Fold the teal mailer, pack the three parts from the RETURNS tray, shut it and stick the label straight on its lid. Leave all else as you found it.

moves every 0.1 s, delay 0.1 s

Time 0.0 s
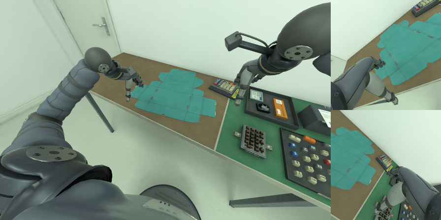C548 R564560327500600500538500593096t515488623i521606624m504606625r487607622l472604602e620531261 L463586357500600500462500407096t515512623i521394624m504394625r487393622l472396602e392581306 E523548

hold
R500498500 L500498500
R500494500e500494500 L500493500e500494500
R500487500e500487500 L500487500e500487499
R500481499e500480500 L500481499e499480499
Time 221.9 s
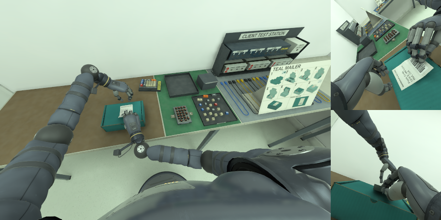C553 R444629334448548570493415553000t516542623i520551624m506551625r488547620l473548608e551628276 L439627363501600500402501483027t515474624i521432625m504433625r487432622l473430609e409588285 E485554

R498498501t500499500i500501500m500501500r500501500l500501500 L506512466
R498497502t500498500i500502500m500502500r500503500l500502500 L504513477
R499496503t500497500i500503500m501503500r500504500l500504500 L502516488
R500497503t500496500i500504500m501504500r500505500l499505500 L501515495
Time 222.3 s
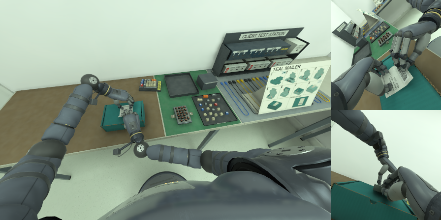C553 R443629335448548570493415553000t515539623i521553625m507553625r488549620l473550608e551628276 L442632350500600500402501483031t515476624i521430625m504430625r487430622l473428609e403596275 E485554

R500498501t500491500i500509500m499510500r500512501l500510500 L500509498
Rt500492500i500509501m499509500l499512501 L500509498
R501499495t500493500m498507500r499509501
R502499490t501496500m498503500r499505501l500507501 Lt501500501
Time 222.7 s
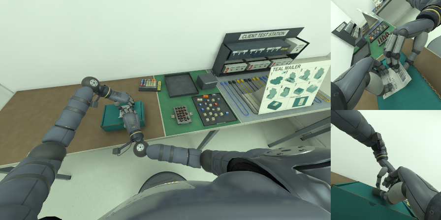C553 R443628335447548570493415553019t514528624i521562625m506562625r488561621l472561609e550628277 L442633350501600501402501482031t514476624i521431625m504430625r487430622l473428609e402597273 E485554

R502499487i500501500 Li501498501
R502498485t502502500
R502499485
R502499486t503505499 L498508501t496502500
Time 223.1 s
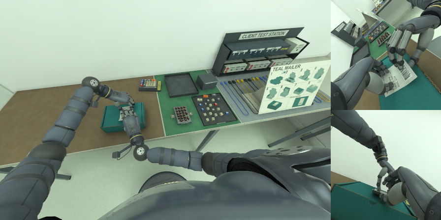C553 R444628331448548571493415553025t513524625i521563625m504564625r487564622l473566609e551629274 L442633349501600500402501483030t519474624i522430626m504430625r487430622l473428609e402597273 E485554

R501498490t504505499 Lt494503501i499499500
Rt504506499 Lt493504501i499500500
Rt504506499 Lt493504500
Rt500503500 Lt492505500
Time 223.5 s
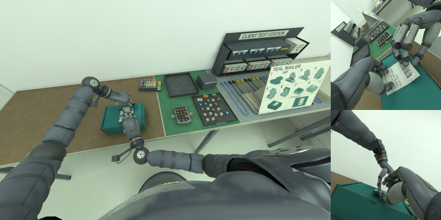C553 R444628328447548570493415553021t515528624i521563625m504564625r487564622l473566609e552629273 L442633349501600500402501482029t519474624i521429626m504430625r487430622l473428609e402597273 E485554

hold
Rt498499500 Lt493505500
R499502502
R499502503 Li500500499
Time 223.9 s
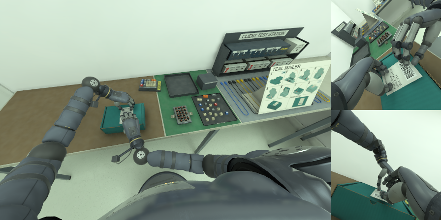C553 R444628327447548570493415553018t515530624i521563625m504564625r487564622l473566609e552629272 L442633350501600500402501482031t515476624i521430626m504430625r487430622l473428609e402597273 E485554

hold
R499501503 Lt496503501
Lt501497500i500502500
Lt502489498i500506499m500502499
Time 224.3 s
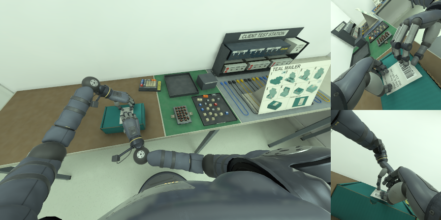C553 R444628328447548570493415553019t515530624i521563625m504564625r487564622l473566609e552629273 L442633350500600500402500482033t513477624i521430625m504430625r487430622l473428609e402597274 E485554

R504501499500501500500 L499507501500501499500t503487497i500507499m500503499
R521502492500503500500 L501501502500503499500t502492499i500503500m500501500r500499500l500499500
R538505485500504500500e533502489 L503496505499505499500t501500500i500496501m500498501r500498500l500498500
R545507484500505500500 L503498509t500509501i500492501m500496501
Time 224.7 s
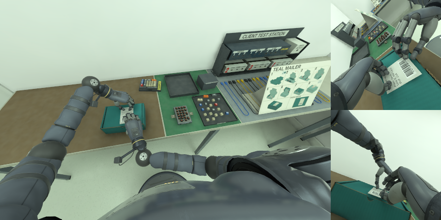C553 R451628325449548572495415553019t515530624i521563625m504564625r487564622l473566609e555630271 L442633350500600500401500485020t515469623i521436624m504432624r487429622l473427609e403597273 E485554

R539511489500504501500 L501503509t500509502
R521516500 L499505505
R505519509 L498503500
R499513510 L499504493t499503500
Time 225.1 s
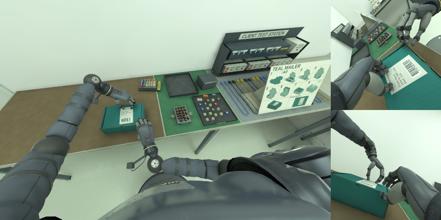C553 R463634323452548574498415553019t515530624i521563625m504564625r487564622l473566609e567630267 L442633353501600500401501487032t516476624i521428625m504428625r487428622l473426609e404595277 E485554

R499505504500501499500 L500504486t499504500
L501504481500500500500t500505500
L501504480t501504501
L501504481t502503501
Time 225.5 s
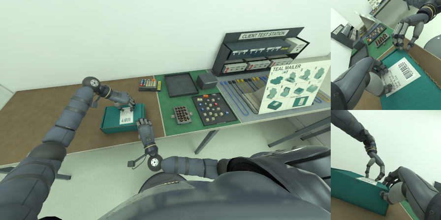C553 R463636324453548574497415553019t515529624i521563625m504564625r487564622l473566609e567629268 L443633347500600501401500487035t513478624i521428625m504428625r487428622l473426609e402597273 E485554

L502504481
L502505480t504501501
L502505480
L501505480t505500500
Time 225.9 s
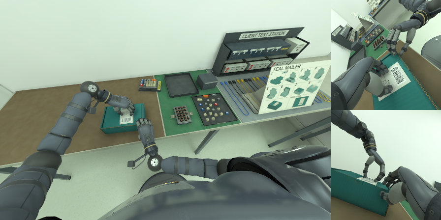C553 R463636324453548574497415553019t515529624i521563625m504564625r487564622l473566609e567629268 L444633340500600501401500487037t512480625i521428625m504428625r487428622l473426609e399600267 E485554

L502505480t506499500
L502505480
R503498500 L501501482t505499500
R514490496t500501501 L499486487t505499500
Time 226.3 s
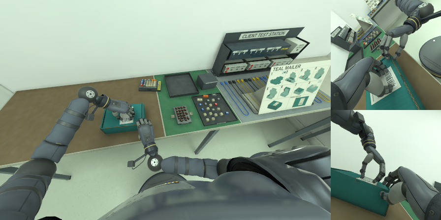C553 R463636324453548574497415553019t515529624i521563625m504564625r487564622l473566609e567629268 L444634332500600501401500487037t515480624i521428625m504428625r487428622l473426609e396603261 E485554

R522483493 L497472493
R517487494 L498476498t498499500
L500491499t497499500
R500500500
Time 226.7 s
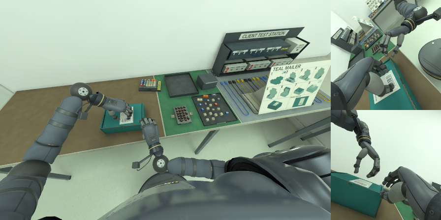C553 R469631322453548574497415553018t515530625i521563625m504564625r487564622l473566609e573628266 L444626329500600500401500487036t517479624i521428625m504428625r487428622l473426609e393601260 E485554

Lt498500500
hold
hold
R501499499
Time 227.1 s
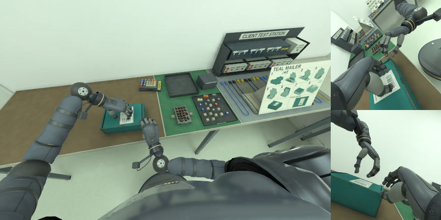C553 R470631322453548574497415553018t515530625i521563625m504564625r487564622l473566609e574628266 L444626329501600500401501487035t515478624i521428625m504428625r487428622l473426609e393601259 E485554

R501499498
R501499498
hold
hold
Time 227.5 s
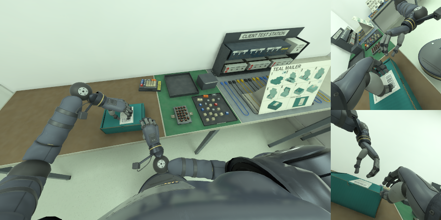C553 R470630321453548574497415553018t515530625i521563625m504564625r487564622l473566609e574628266 L444626329501600500401501487035t515478624i521428625m504428625r487428622l473426609e393601259 E485554

L501500500
R501499500t500497499i500503500m500502500r500503500l500503500 L498499499t500504500i500496500m500496500r500496500l500496500
R511491502t500489499i500511500m500511500r500511500l500511500 L483492495t500512500i500488500m500488500r500487500l500487500
R523480505t500481499i500519500m500519500r500515500l499518500 L464484491t500520500i500480500m500480500r500481500l500483499
R529474507t500476500i500524500m500519501r500520501l499522499e530489508 L454479489t500520500i500480500m500480500r500482500l500484497
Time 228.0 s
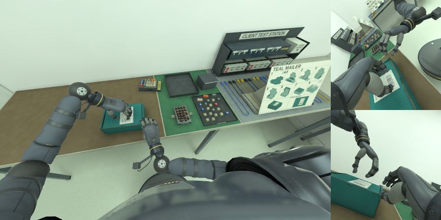C553 R472629322453548574497415553025t515527624i521567625m504567625r487568622l472569610e576628266 L441625328500600500401500487044t515482624i521424625m504424625r487423622l473421610e392600258 E485554

R530473507m500517500r500515500l500516499 L452479488m500487500r500488500
R530474507r500512500 L452479488i500495500l499494498
R530474507r500506499l501502499 L452479488
R530473507 L452479488
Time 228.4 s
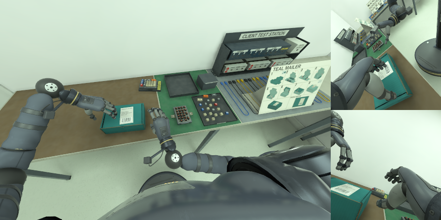C553 R484618325453548574497415553070t515504624i521590625m504589626r487588622l472591609e588623268 L421616323501600501401501487083t515502624i521404625m504404625r487405622l473405607e383593251 E485554

R529474507 L455480489
R519483505 L471487493
L489495497
R501500501
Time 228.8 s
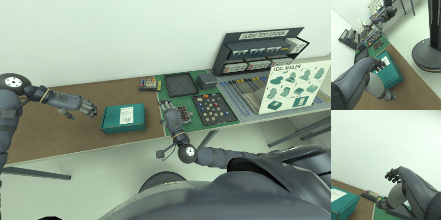C553 R495608328453548574497415553073t515503624i521591625m504591625r487591621l473589609e599616270 L404608319501600501401501487083t515502624i521404625m504404625r487404622l472403606e377587247 E485554

hold
hold
hold
hold
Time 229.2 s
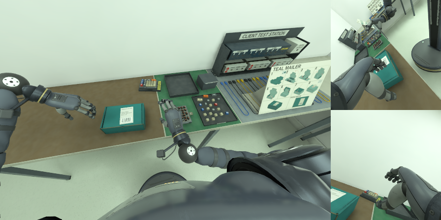C553 R496608328453548574497415553073t515503624i521591625m504591625r487591621l473589609e599616270 L403608319501600500401501487083t515502624i521404625m504404625r487404622l472403606e377587246 E485554

hold
hold
hold
hold
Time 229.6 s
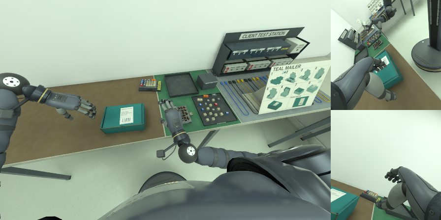C553 R496608328453548574497415553073t515503624i521591625m504591625r487591621l473589609e599616270 L403608319501600500401501487083t515502624i521404625m504404625r487404622l472403606e377587246 E485554

hold
hold
hold
hold
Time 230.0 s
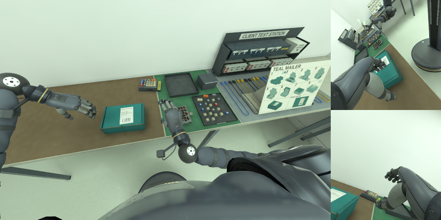C553 R496608328453548574497415553073t515503624i521591625m504591625r487591621l473589609e599616270 L403608319501600500401501487083t515502624i521404625m504404625r487404622l472403606e377587246 E485554

done
